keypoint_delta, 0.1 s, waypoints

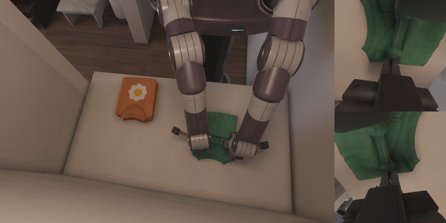R 49 868 184, 4 98 20, -18 20 -96, 8. L 185 866 156, 4 98 19, 18 -20 96, 8. Base. Camera 916, -9 94 34, 100 9 0

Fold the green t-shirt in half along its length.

R500502498499500495501498503 L500502499498501494500499502 B500501500
